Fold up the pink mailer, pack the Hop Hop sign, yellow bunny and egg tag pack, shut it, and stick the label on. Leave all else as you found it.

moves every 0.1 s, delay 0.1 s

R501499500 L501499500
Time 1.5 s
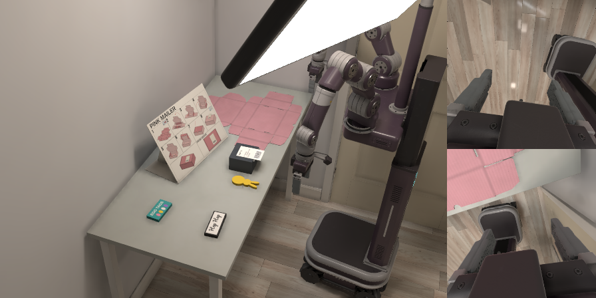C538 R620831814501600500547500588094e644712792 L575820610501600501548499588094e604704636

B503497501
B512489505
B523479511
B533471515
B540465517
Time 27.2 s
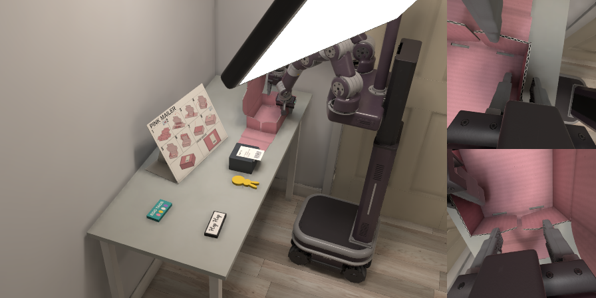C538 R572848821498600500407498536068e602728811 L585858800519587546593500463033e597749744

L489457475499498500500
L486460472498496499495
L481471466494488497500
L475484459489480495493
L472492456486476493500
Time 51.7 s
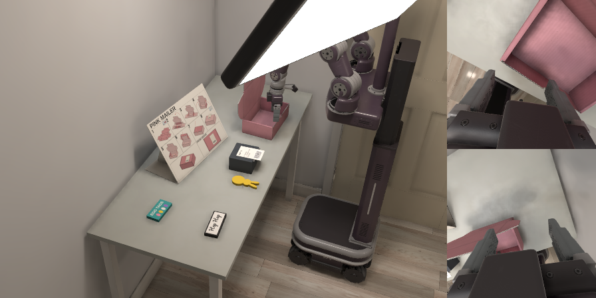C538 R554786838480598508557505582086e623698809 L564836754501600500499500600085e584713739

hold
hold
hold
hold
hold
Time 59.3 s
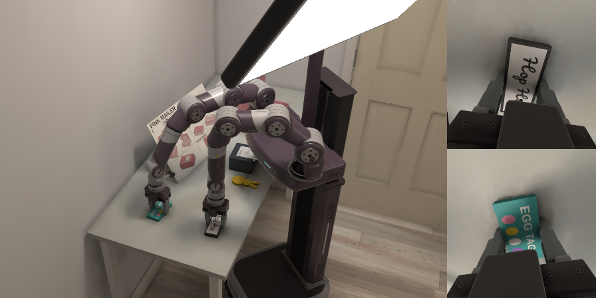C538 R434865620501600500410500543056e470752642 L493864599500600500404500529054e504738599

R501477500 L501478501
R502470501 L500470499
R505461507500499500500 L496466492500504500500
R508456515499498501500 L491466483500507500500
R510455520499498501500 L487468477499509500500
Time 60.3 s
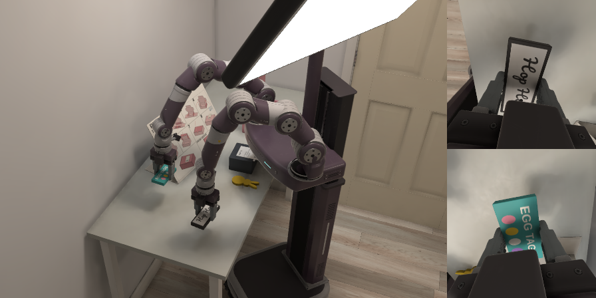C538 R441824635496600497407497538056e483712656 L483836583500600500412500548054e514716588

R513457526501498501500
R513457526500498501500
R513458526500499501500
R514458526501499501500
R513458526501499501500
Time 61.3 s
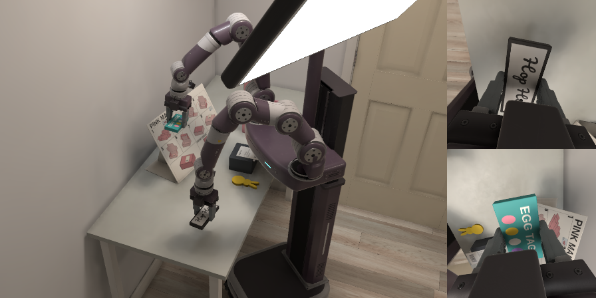C538 R454781661490599497407492535056e516686677 L483836583500600500413500549054e514716587

hold
hold
hold
L502499500
R503498500 L503499500
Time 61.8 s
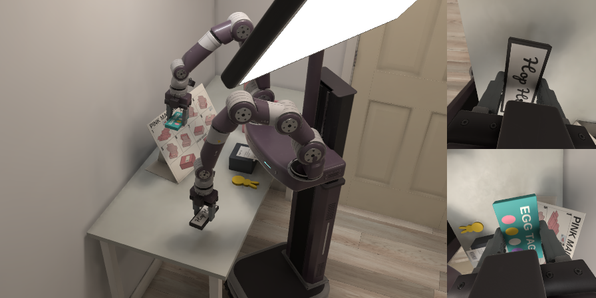C538 R453781661491600498407492535056e515686677 L483836583500600500413500549054e514716587

hold
hold
R501499500
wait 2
B499499498
B495495494
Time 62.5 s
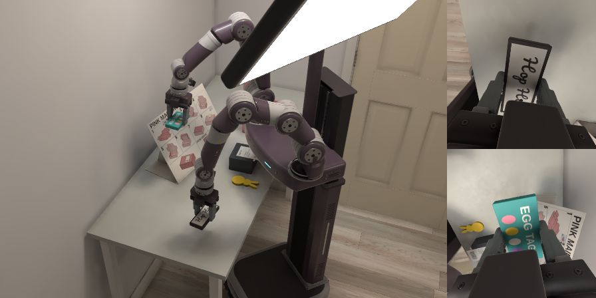C538 R454781662491600498407492535056e516686677 L483836583500600500413500549054e514716588

B489489487
L502498502 B483484479
B477479472
B471474466
B466469460
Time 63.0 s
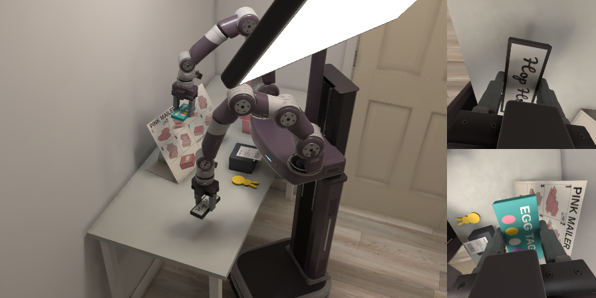C538 R462781684491600499410492543056e525686695 L484836603500600500417500556054e516715605

B462466455
B458463450
B454460445
B452457442
B449455440
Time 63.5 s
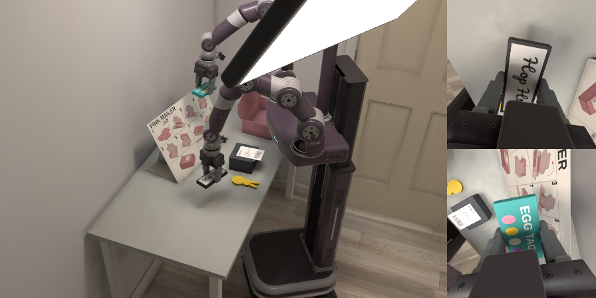C538 R482781727491600500419492558056e544686723 L490836644501600500428500570054e521716636

B447454439
B447454438
B447454437
B447454438
B449456440
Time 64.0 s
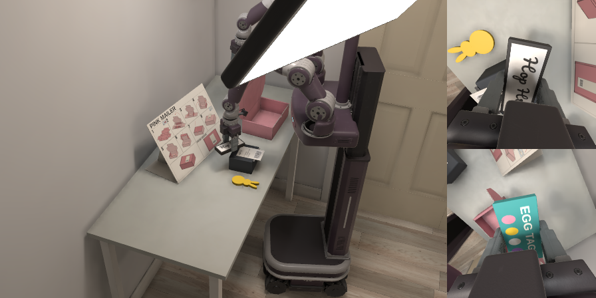C538 R522781779491600502435493575056e580686760 L511836696500600500446501584054e538716681

B452457442
B454459445
B458463450
B462466455
B467470460
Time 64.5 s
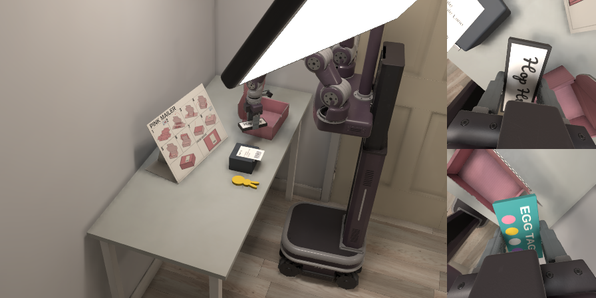C538 R571781818491600504453492588056e627686788 L541836740500600500466501594054e567716722

B471474466
B477479472
R500499498 B483484479
B489489486
B494495493
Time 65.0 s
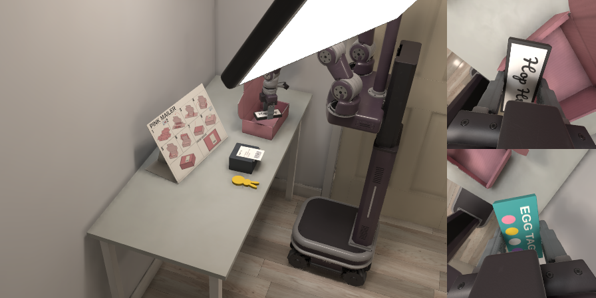C538 R594781831492600505462492592056e647686796 L557836756500600500476500597054e581716736

hold
hold
hold
hold
hold
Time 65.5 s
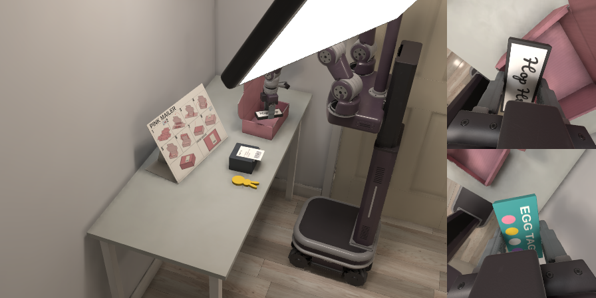C538 R594781831492600505462492592056e648686796 L557836756500600500476500597054e581716736

L505499521500514500500
L508500543500527500500
L509501553500531500500
L509503554501532500500
L506509552501530500500
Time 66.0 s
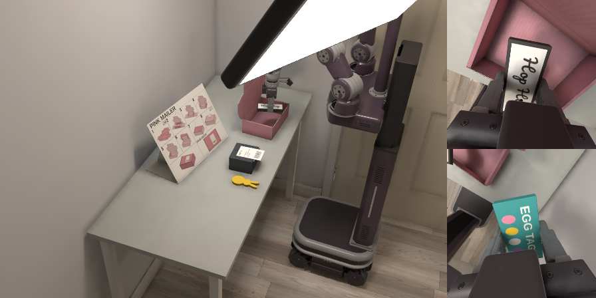C538 R594781831492600505462492592056e648686796 L560837777501600499520501598054e586721748

L502513548501527501500
L500509529502516501500
L500502510502506500500
L500499500501501500500
L501499498
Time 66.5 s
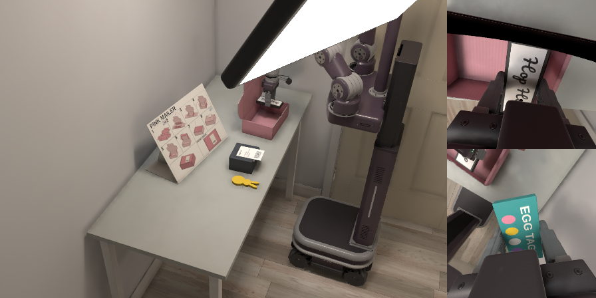C538 R594781831492600505462492592056e648686796 L561841790500600500544500590054e587729755

hold
hold
hold
L500499499
L499498499
hold
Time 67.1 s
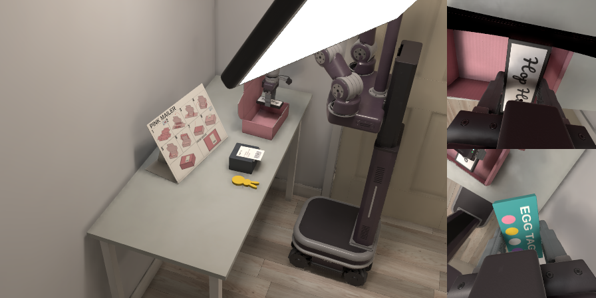C538 R594781831492600505462492592056e648686796 L561841791500600500544500590054e587729755

L500499499
hold
hold
L501511500
L501523500
L500529499
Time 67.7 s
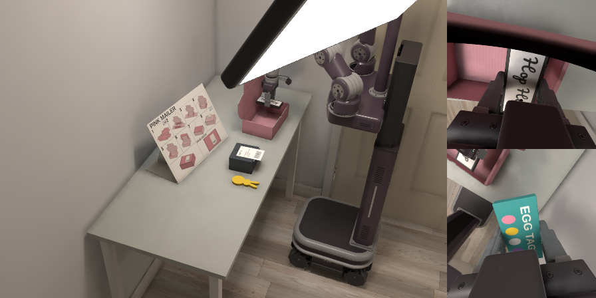C538 R595781831492600505462492592056e648686796 L561844791500600499544500590054e586733756

L500531499
L500532499
L501530499
L501521499
L501513499
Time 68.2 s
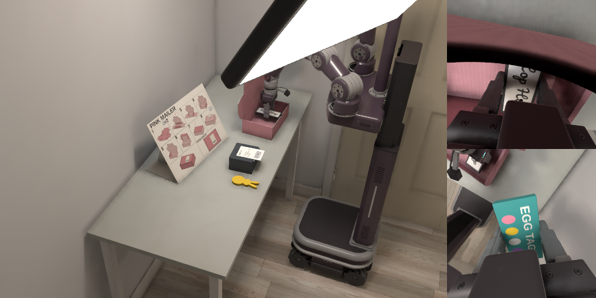C538 R594781831492600505462492592056e648686796 L560860791500600499544500590054e584745759

L500506499
L501503499500500500514
L500501499
hold
hold
